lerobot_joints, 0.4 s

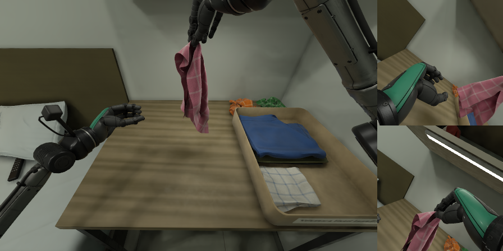R joints 87 30 -45 111 44 -80 48, 559 -13 1213, 45 28 -85, 82 24 52, 0, tips 14 39 125, 22 48 125, 6 48 126, -13 47 122, -27 49 110. L joints 4 41 -2 127 49 -28 81, 529 159 1011, 41 -90 -13, -91 -41 -1, 36, tips 15 -22 124, 21 -72 125, 4 -72 125, -13 -73 122, -27 -75 109. Torso joints 225. Base. Head 0 32. Camera 154 0 1284, 76 0 -65, 0 -100 0
{"right_j1.pos": 87.3, "right_j2.pos": 29.7, "right_j3.pos": -45.4, "right_j4.pos": 111.1, "right_j5.pos": 43.5, "right_j6.pos": -80.3, "right_j7.pos": 48.0, "right_grip.pos": 0, "right_thumb_x.pos": 14.3, "right_thumb_y.pos": 39.0, "right_thumb_z.pos": 125.2, "right_index_x.pos": 21.8, "right_index_y.pos": 48.1, "right_index_z.pos": 125.0, "right_middle_x.pos": 5.7, "right_middle_y.pos": 48.3, "right_middle_z.pos": 126.0, "right_ring_x.pos": -12.9, "right_ring_y.pos": 47.0, "right_ring_z.pos": 122.1, "right_little_x.pos": -27.3, "right_little_y.pos": 49.5, "right_little_z.pos": 109.6, "left_j1.pos": 4.0, "left_j2.pos": 41.2, "left_j3.pos": -1.7, "left_j4.pos": 126.8, "left_j5.pos": 49.1, "left_j6.pos": -27.8, "left_j7.pos": 81.0, "left_grip.pos": 37, "left_thumb_x.pos": 15.5, "left_thumb_y.pos": -21.6, "left_thumb_z.pos": 124.3, "left_index_x.pos": 21.0, "left_index_y.pos": -72.3, "left_index_z.pos": 125.2, "left_middle_x.pos": 4.1, "left_middle_y.pos": -72.5, "left_middle_z.pos": 125.0, "left_ring_x.pos": -12.7, "left_ring_y.pos": -72.7, "left_ring_z.pos": 121.9, "left_little_x.pos": -27.2, "left_little_y.pos": -74.8, "left_little_z.pos": 109.2, "t1.pos": 224.8, "forward.pos": 0.0, "left.pos": 0.0, "turn_left.pos": 0.0, "pan.pos": 0.0, "tilt.pos": 32.1}

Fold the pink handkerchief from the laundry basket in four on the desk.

{"right_j1.pos": 90.0, "right_j2.pos": 25.6, "right_j3.pos": -48.6, "right_j4.pos": 109.1, "right_j5.pos": 35.3, "right_j6.pos": -86.2, "right_j7.pos": 55.8, "right_grip.pos": 0, "right_thumb_x.pos": 20.6, "right_thumb_y.pos": 79.0, "right_thumb_z.pos": 103.4, "right_index_x.pos": 18.0, "right_index_y.pos": 26.7, "right_index_z.pos": 114.2, "right_middle_x.pos": 4.9, "right_middle_y.pos": 36.9, "right_middle_z.pos": 119.0, "right_ring_x.pos": -12.9, "right_ring_y.pos": 47.4, "right_ring_z.pos": 122.0, "right_little_x.pos": -27.4, "right_little_y.pos": 49.4, "right_little_z.pos": 109.6, "left_j1.pos": 3.9, "left_j2.pos": 25.4, "left_j3.pos": -3.4, "left_j4.pos": 129.9, "left_j5.pos": 29.5, "left_j6.pos": -33.7, "left_j7.pos": 85.8, "left_grip.pos": 37, "left_thumb_x.pos": 15.4, "left_thumb_y.pos": -21.7, "left_thumb_z.pos": 124.3, "left_index_x.pos": 21.0, "left_index_y.pos": -71.6, "left_index_z.pos": 125.2, "left_middle_x.pos": 4.2, "left_middle_y.pos": -72.5, "left_middle_z.pos": 125.0, "left_ring_x.pos": -12.7, "left_ring_y.pos": -72.6, "left_ring_z.pos": 121.8, "left_little_x.pos": -27.3, "left_little_y.pos": -74.3, "left_little_z.pos": 109.2, "t1.pos": 224.8, "forward.pos": 0.0, "left.pos": 0.1, "turn_left.pos": 0.0, "pan.pos": 0.0, "tilt.pos": 32.2}
